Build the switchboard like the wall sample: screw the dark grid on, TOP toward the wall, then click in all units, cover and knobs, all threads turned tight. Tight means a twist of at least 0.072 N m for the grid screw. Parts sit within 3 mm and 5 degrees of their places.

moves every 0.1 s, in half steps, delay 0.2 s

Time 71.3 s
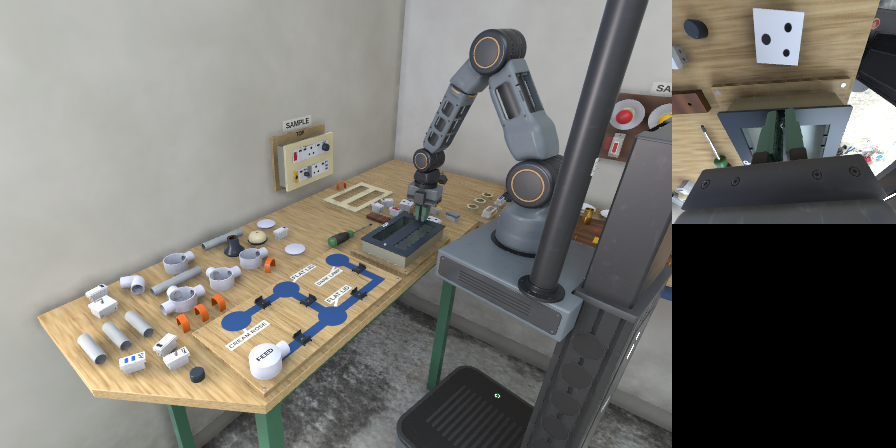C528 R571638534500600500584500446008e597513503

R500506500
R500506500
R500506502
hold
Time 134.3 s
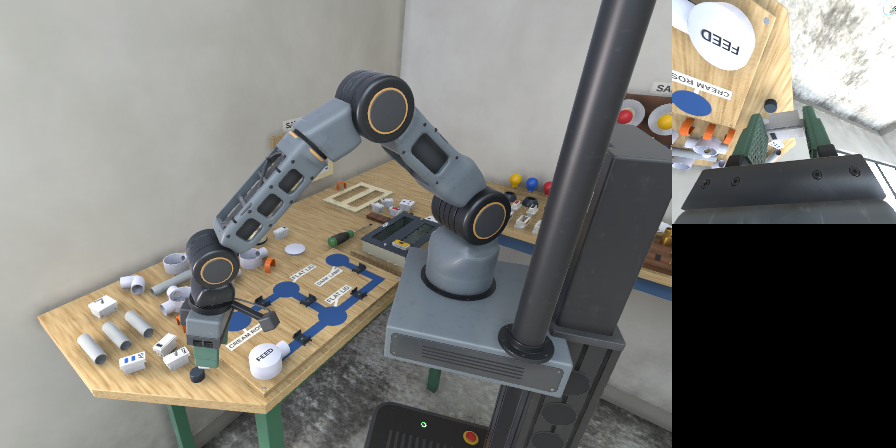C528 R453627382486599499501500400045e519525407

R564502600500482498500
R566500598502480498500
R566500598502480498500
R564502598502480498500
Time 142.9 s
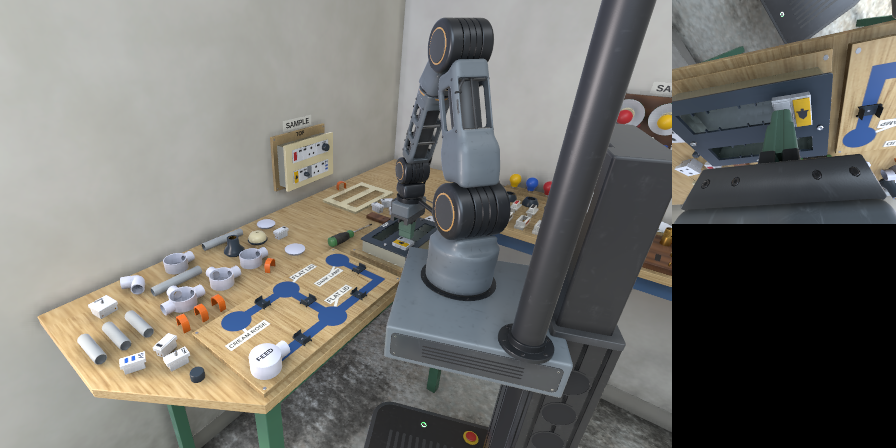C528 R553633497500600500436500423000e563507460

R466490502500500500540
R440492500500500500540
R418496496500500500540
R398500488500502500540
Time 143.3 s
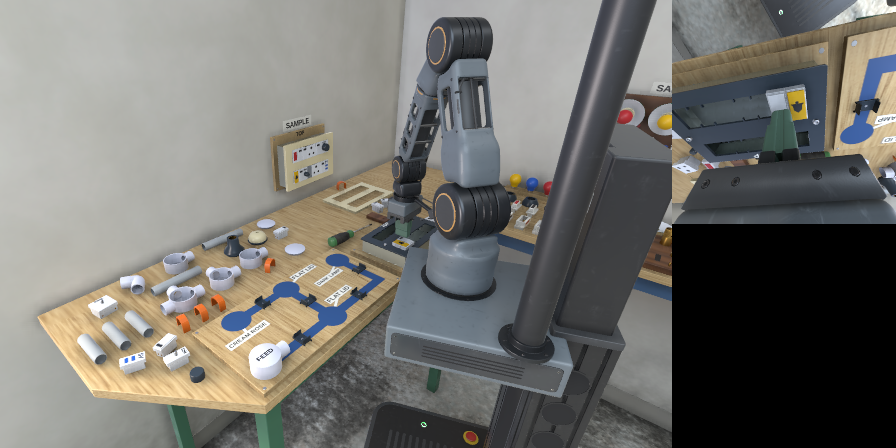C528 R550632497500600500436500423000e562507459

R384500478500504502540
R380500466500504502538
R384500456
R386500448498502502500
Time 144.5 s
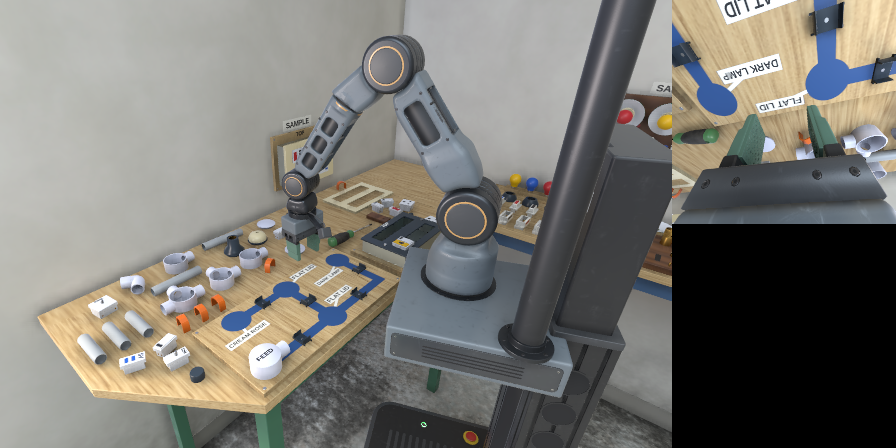C528 R478631465501600500431501428054e527516445

R420500404498504502500
R422502402
R426502400498502500500
R428500396500504500500
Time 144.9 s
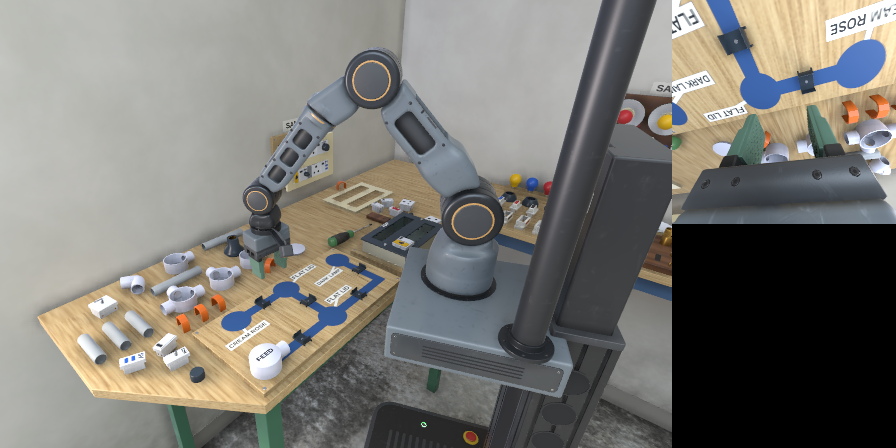C528 R460631445500600500429500430054e518521436

R430500396500504500500
R432500396498504502500
R432500396
R432500394500502500500
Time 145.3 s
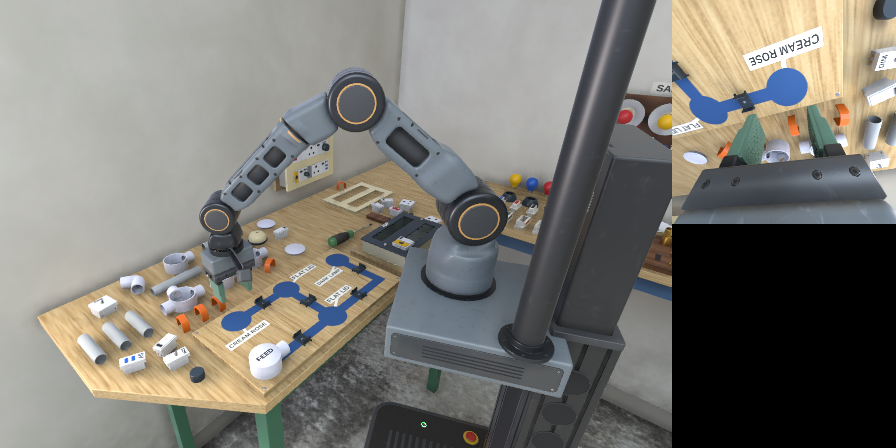C528 R444631422500600501427501431054e510530425

R434506398500502500500
R448522422
R466538448
R482542474
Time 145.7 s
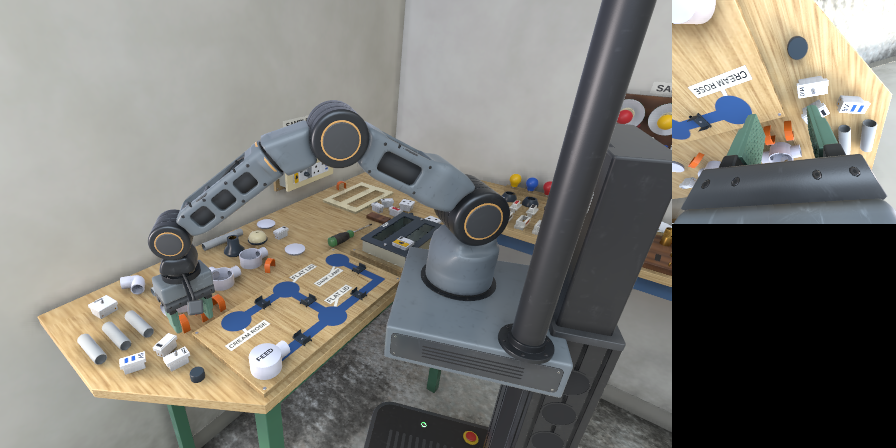C528 R430632400500600501426501433054e502545415

R494536492
R500520502
hold
hold
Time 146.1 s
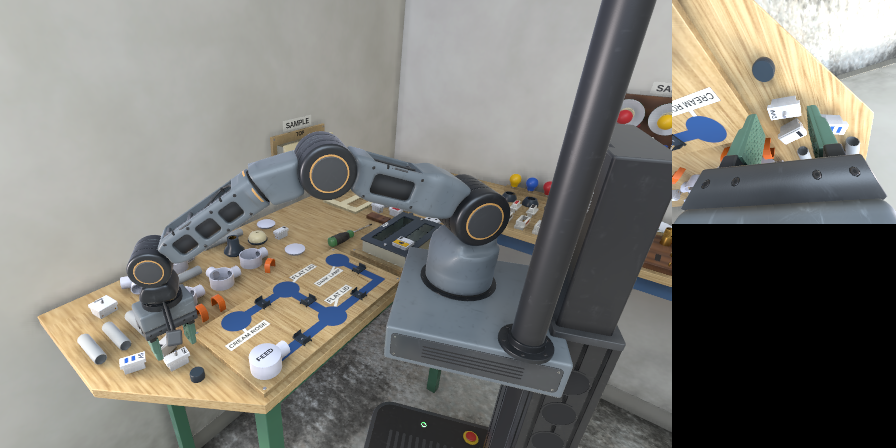C528 R426641395500600500426500433054e500552413

R500500500
R500502500
R500512498
R500522498
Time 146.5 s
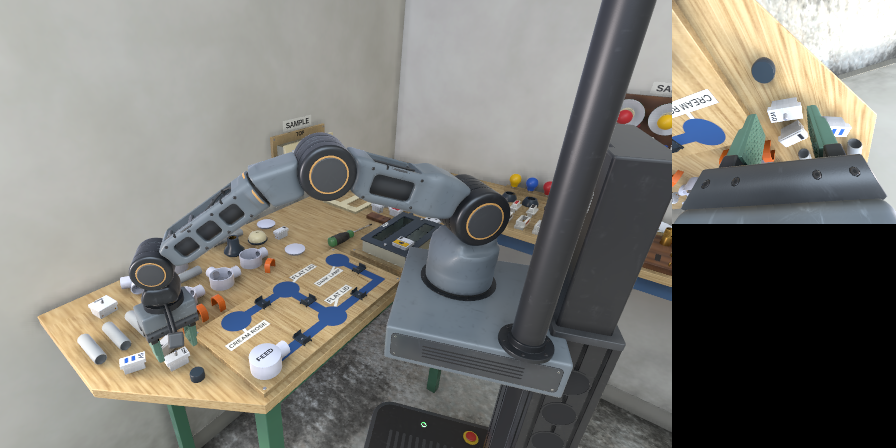C528 R426641395500600500426500433054e500551413

R500528498
R502526500
R502520500
R500512500
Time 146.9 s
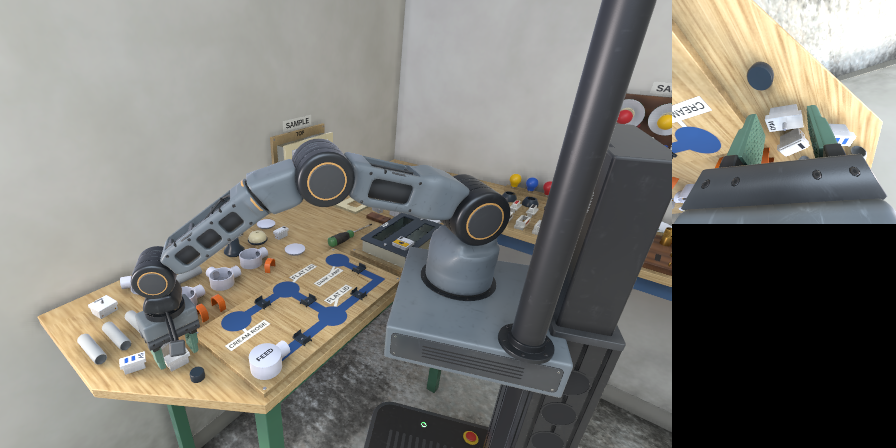C528 R426646395500600500426500433054e499554412

hold
hold
R500500500500498500478
hold
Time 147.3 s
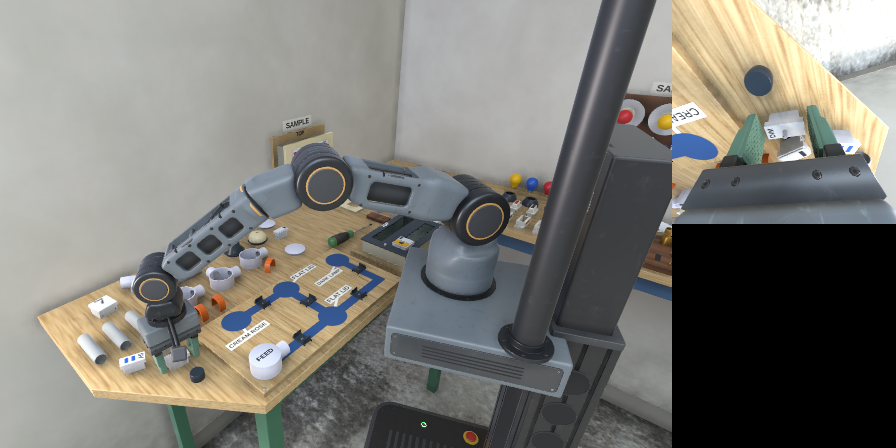C528 R426648395500600500426500433054e498556412

hold
hold
hold
hold
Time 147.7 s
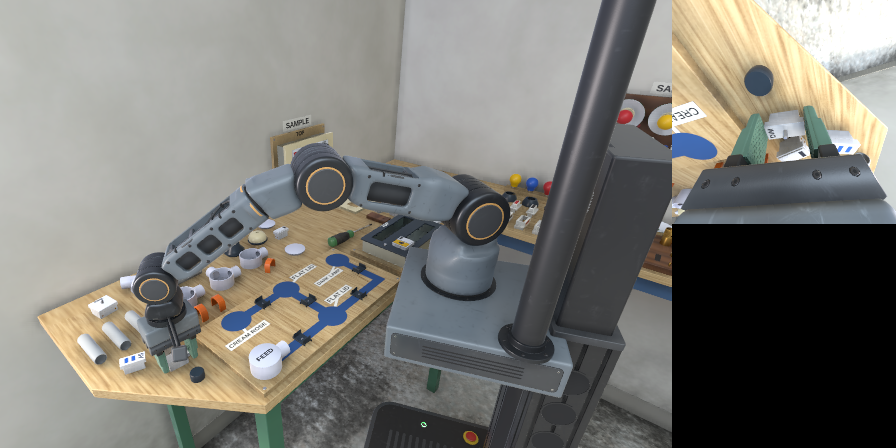C528 R426648395500600500427500432046e498556412

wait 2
R500482500
R502460502
R506438504
R512426512
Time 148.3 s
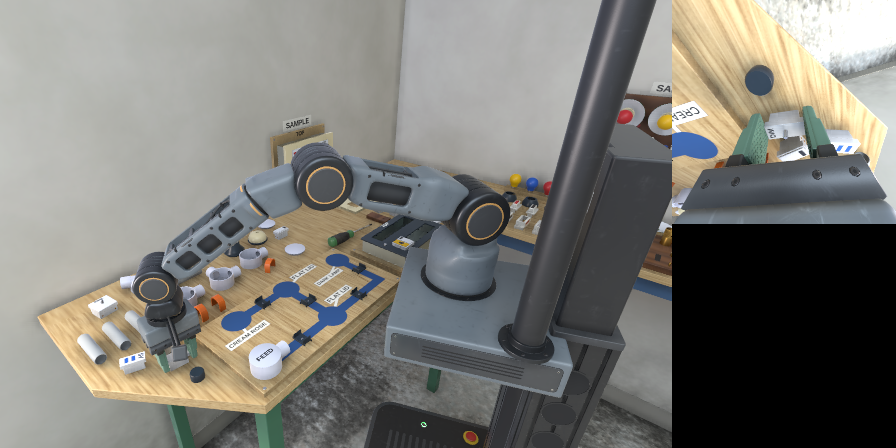C528 R426647395500600500427500432045e498555412

R538430536500496500500
R564442560500488500500
R580464576500480498500
R586486582500472498500
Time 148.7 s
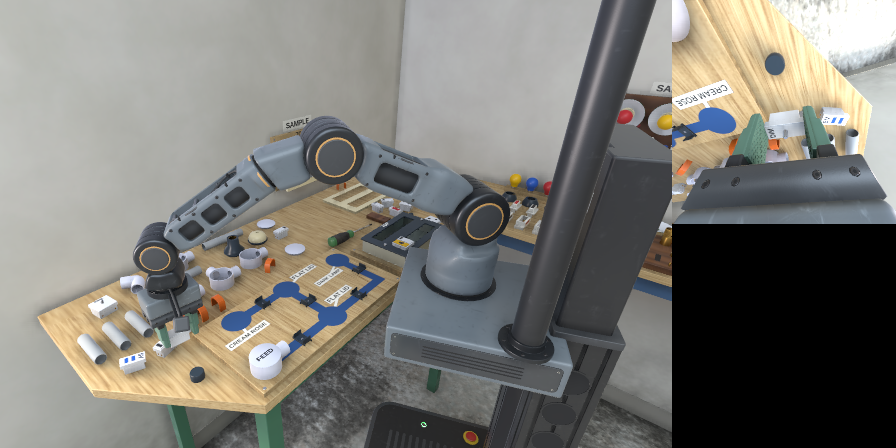C528 R433631400499600500429499430045e507536417

R588498584500468498500
R590500584502466498500
R590502584502464500500
R590502584500462500500
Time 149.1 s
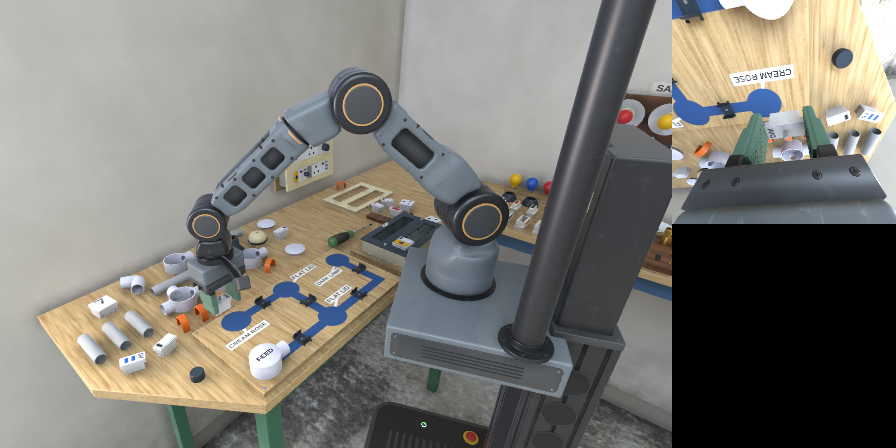C528 R452627418500600500445499416045e518521425

R590502584500462498500
R588502584502460498500
R588502584502458498500
R590500584500458498500
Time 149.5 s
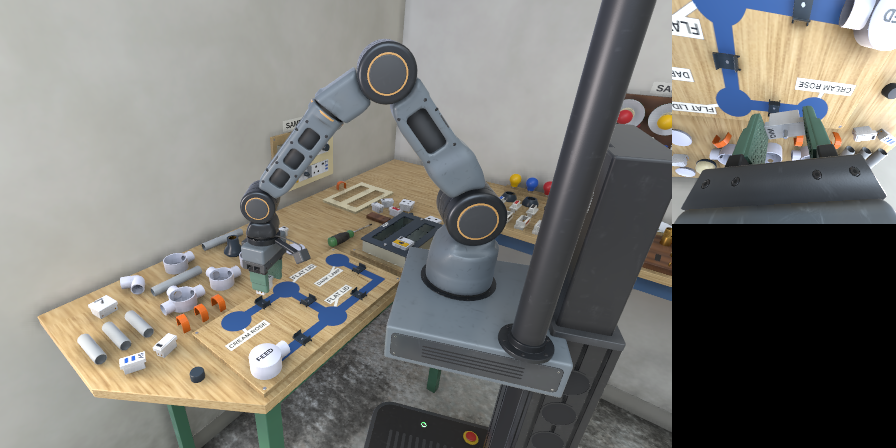C528 R469627434499600499468499405045e527514432

R590500584500458500500
R588502584502458500500
R588502584502458498500
R588500584502458498500
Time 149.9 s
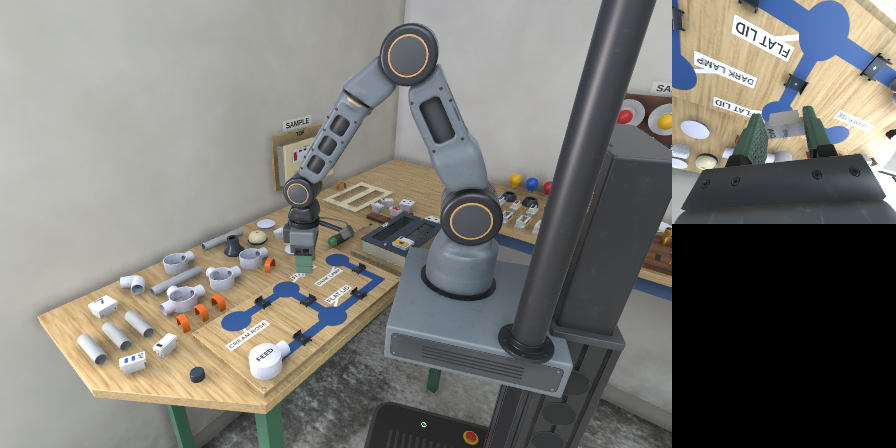C528 R492627454499600499503499400045e540508441

R590500586502458500500
R590500586502460498500
R590500584502460498500
R590502584502460498500
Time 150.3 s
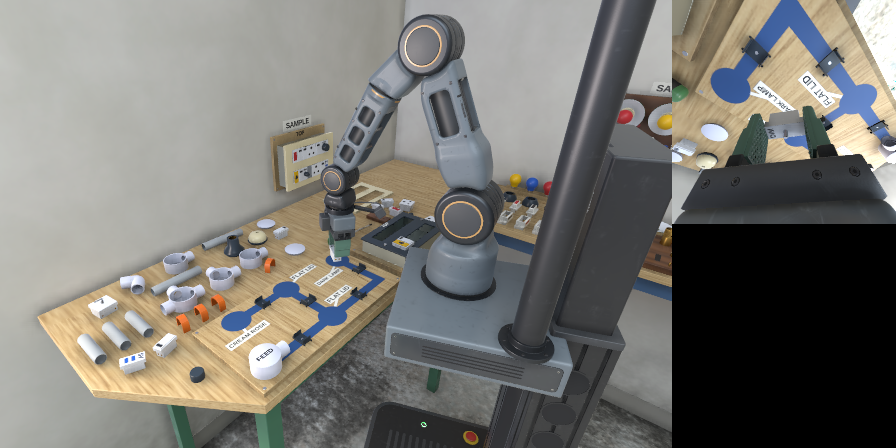C528 R511627472499600499534500406045e550506447

R596502580502462498500
R600500574500464498500
R604500566500466498500
R604500558502470498500
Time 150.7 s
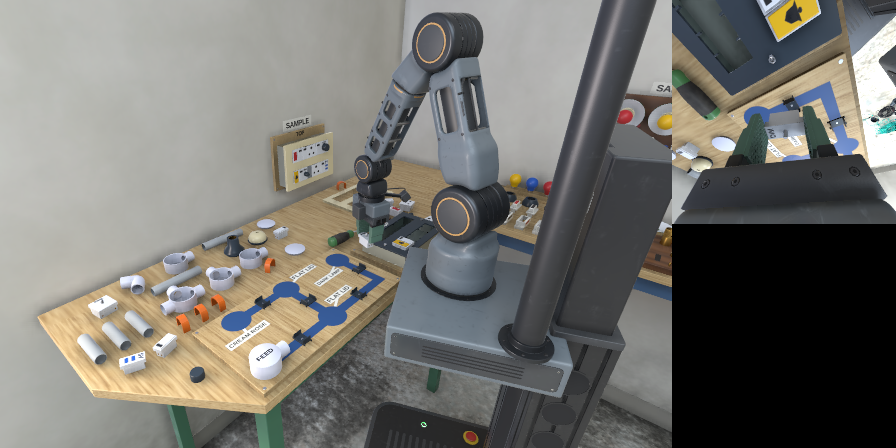C528 R532627489500600499560500420045e558505453

R594502548502474498500
R576504540502480498500
R550514528500488498500
R528520516
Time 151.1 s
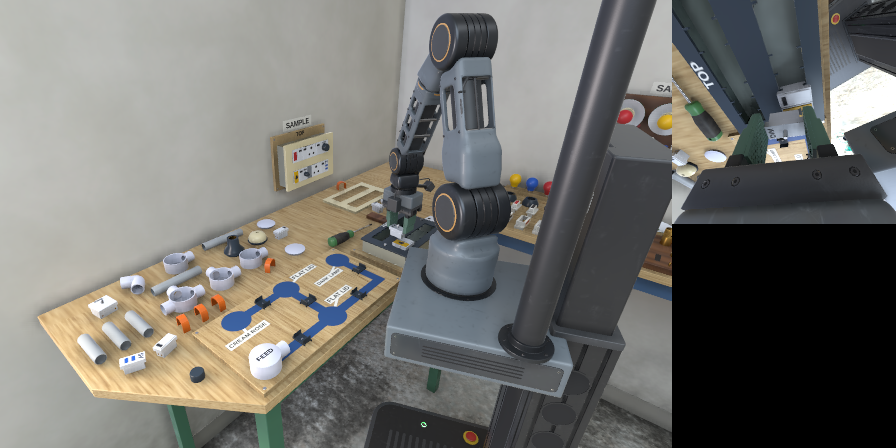C528 R553628500500600500575500434045e565506457

R512514508
hold
hold
hold
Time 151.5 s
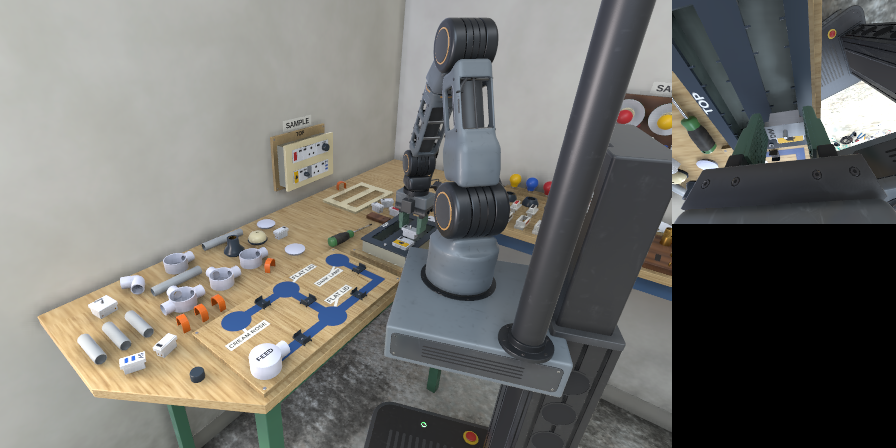C528 R558631503500600500577499437045e566507461

R498508500
R498516500
R498520500
R500518500
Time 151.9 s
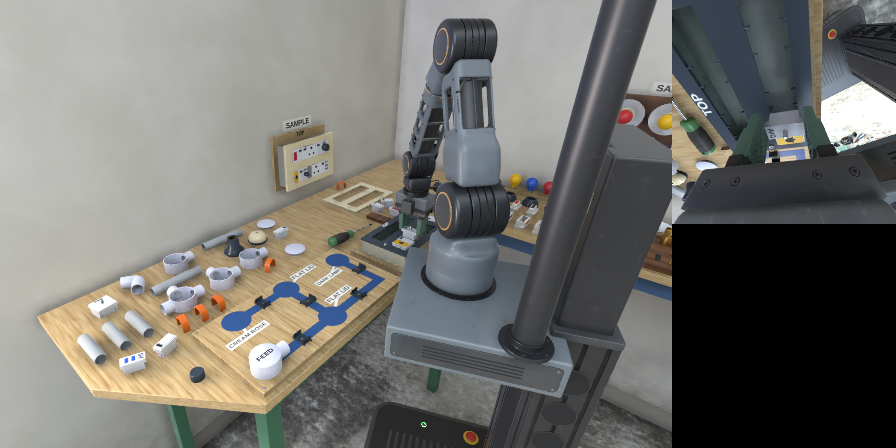C528 R558632503500600500577499437045e565508463

hold
R500502500
hold
hold
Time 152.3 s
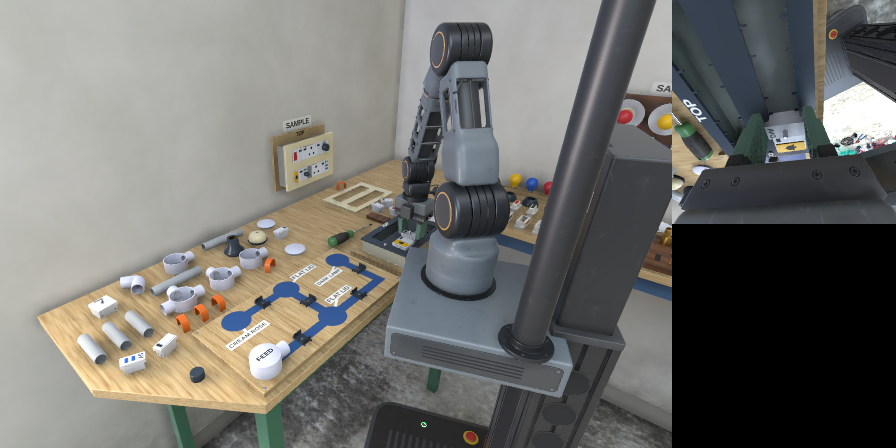C528 R558635503500600500577499437045e565509465

R500510500
R500520500
R500526500
R500524500
R500526500
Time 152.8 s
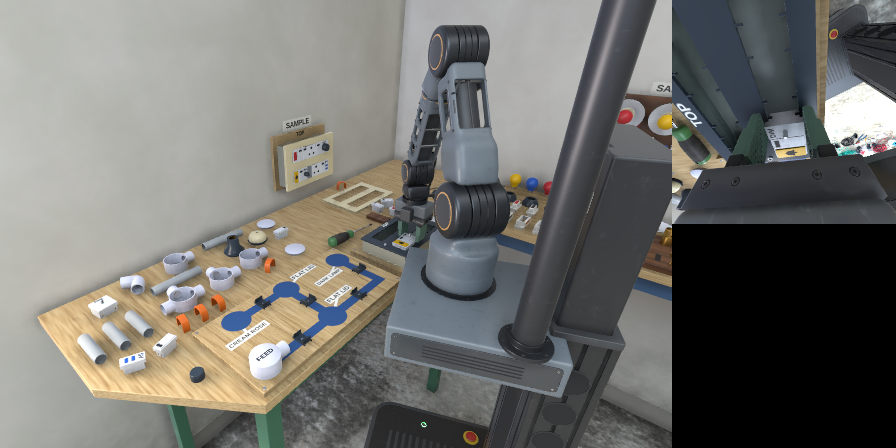C528 R558638503500600499577499437045e564511468

R500532500502500500500
R500534500
R500530500
R500520500
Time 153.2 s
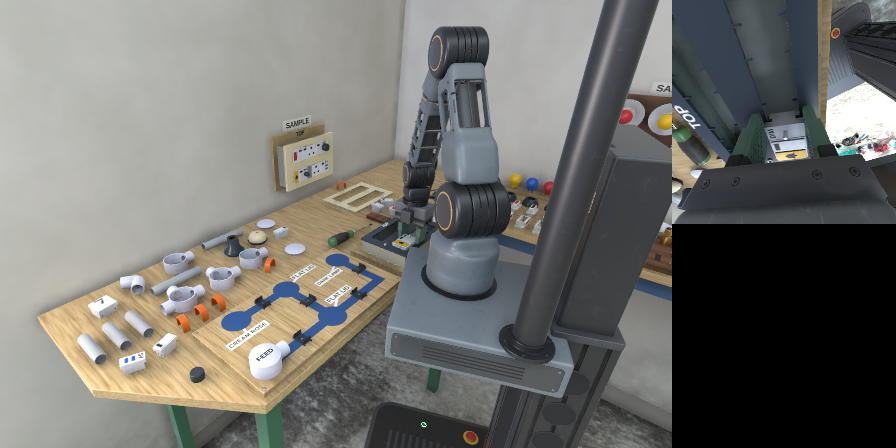C528 R558638503499600500577501437045e564511469

R500510500500500498510
R500502500500500498509
R500498500
R500496500
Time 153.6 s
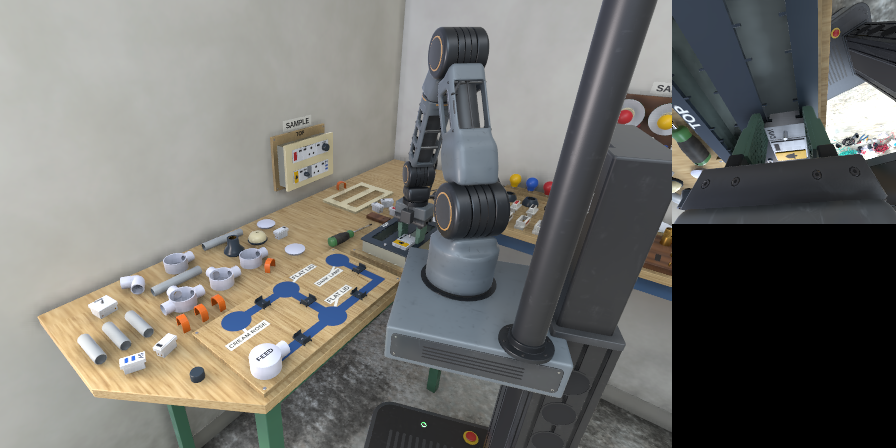C528 R558638503499600500577500437048e564511468

hold
hold
hold
hold
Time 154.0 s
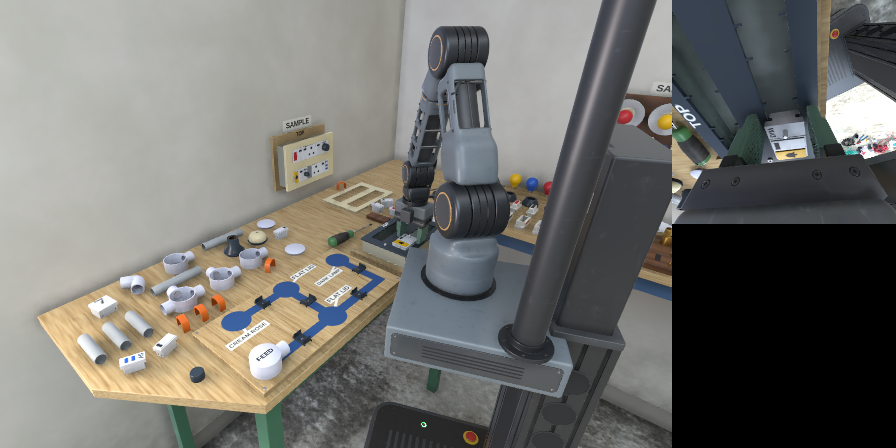C528 R558638503500600500577500437054e564511468

hold
R500482500
R494466498
R468470484500496500500
R438482470500488500500
R414492460500478500500
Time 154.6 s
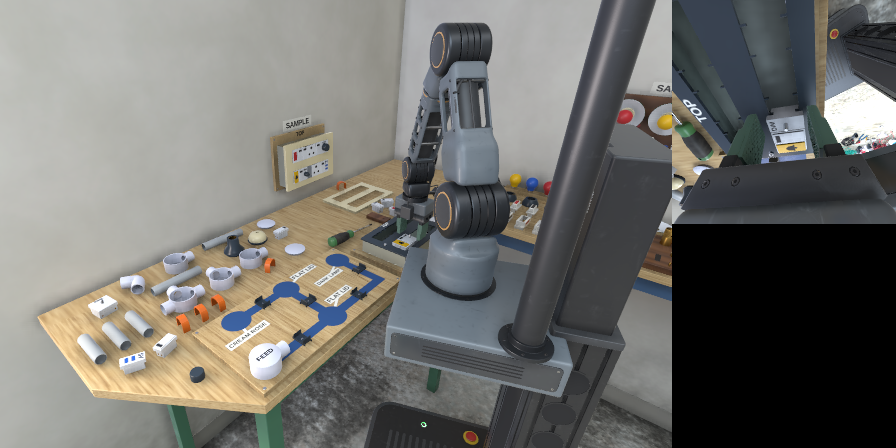C528 R558634503500600500577500437054e565509464

R400498452500472500500
R396500442500468500500
R398500436500464502500
R402500432498462502500
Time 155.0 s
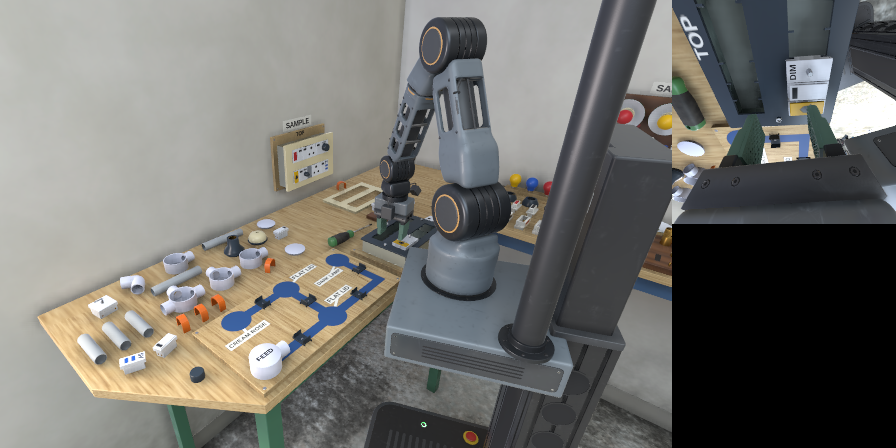C528 R537631493501600500587499451054e555507456

R404500430498462502500
R404500428500460502500
R404500426500458502500
R404500426498456500500
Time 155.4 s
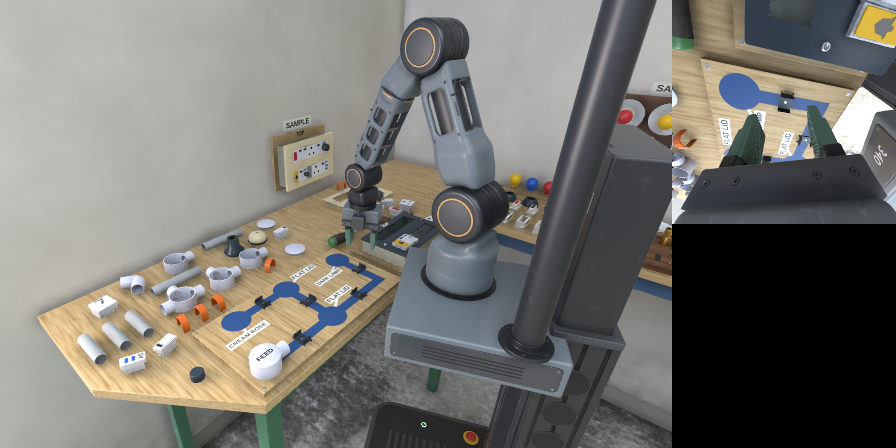C528 R519631480501600500597500475054e548507452

R404500428498456500500
R404502428498456502500
R404502428498456502500
R404500428500456502500
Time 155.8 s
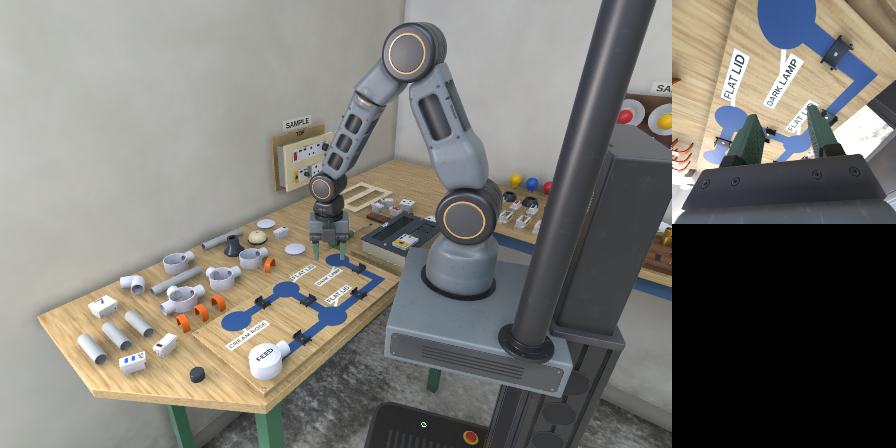C528 R495631462501600500599499511054e536510444

R404500428500456500500
R404500428498456500500
R404500428498456502500
R404500428500456502500
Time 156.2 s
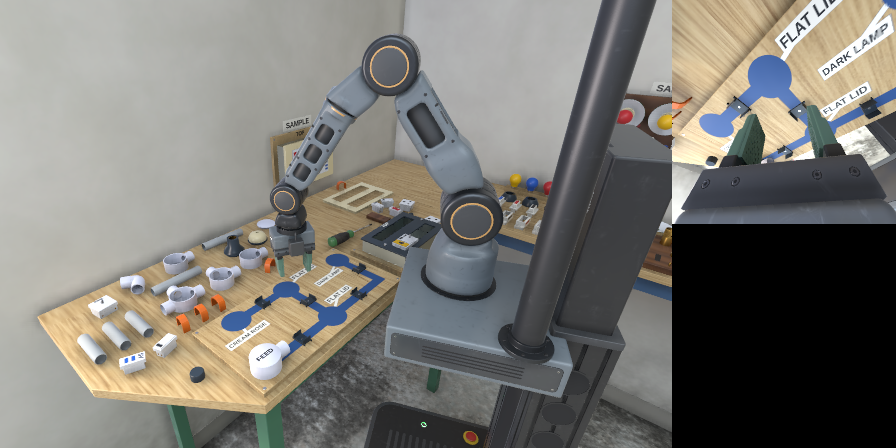C528 R477631449501600501592499539054e528514438

R404500428500458500500
R404500428498460500500
R404500428498460502500
R404500428500462502500
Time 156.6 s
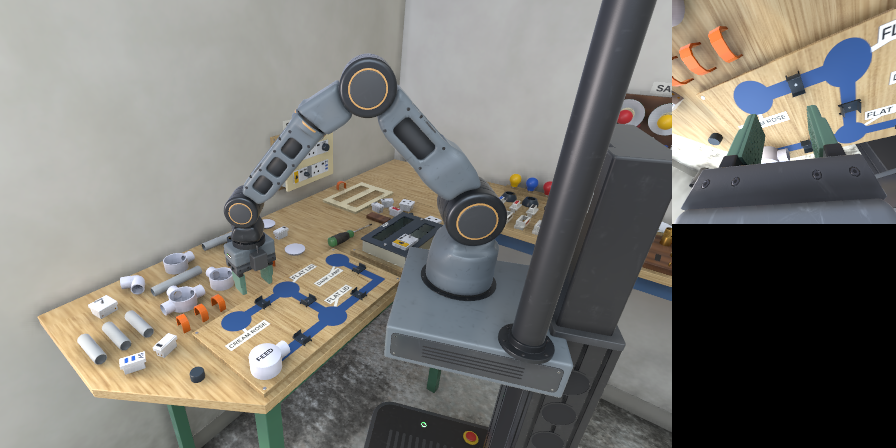C528 R453631431501600500572499570054e514525429

R404502428500464500500
R404502430500466500500
R408506432498470502500
R428522446498480502500
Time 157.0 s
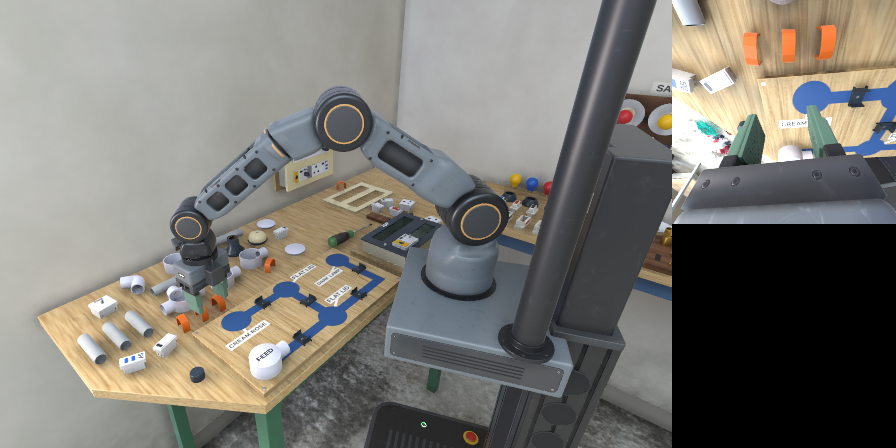C528 R432631415501600500549499587054e503541422

R452540466500490500500
R476544484
R492538496
R498520502
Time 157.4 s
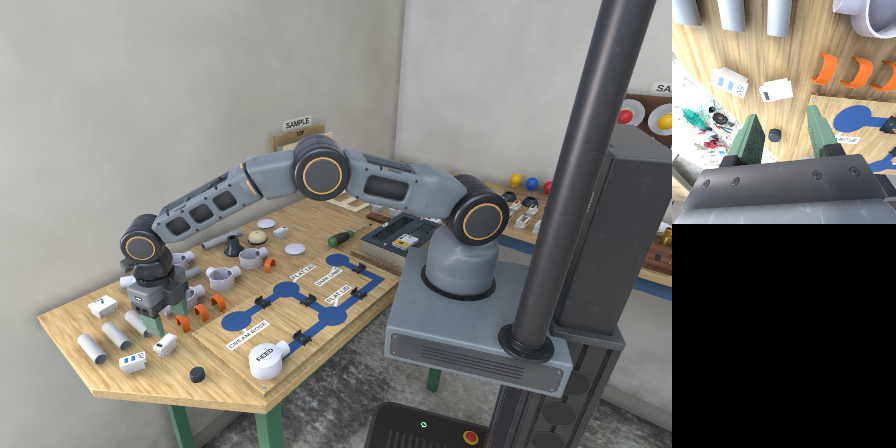C528 R419636405501600500538499593054e497556418

hold
hold
hold
R500512500500498502500
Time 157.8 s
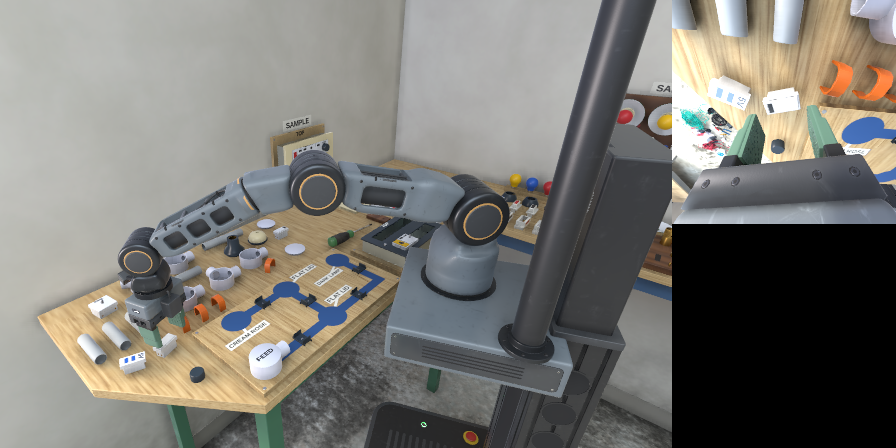C528 R418641405501600500537500593054e496561418

R502526498
R502530498
R500526498
R500520500
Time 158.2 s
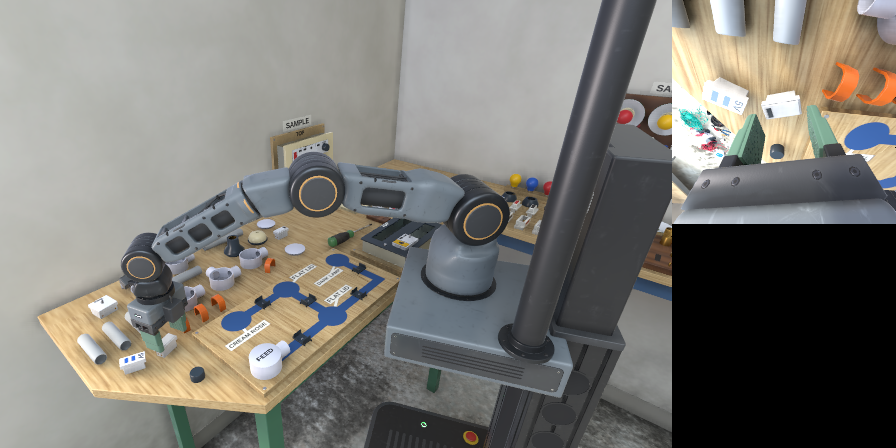C528 R418645405500600500537500593054e495563417

R500512500
R500504500
hold
hold
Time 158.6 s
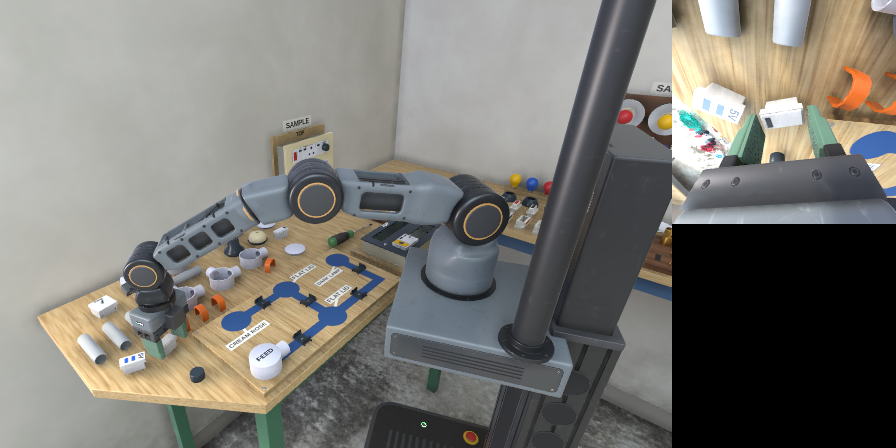C528 R418648404500600500537500593054e495565417

R500500500500500500478
hold
hold
hold
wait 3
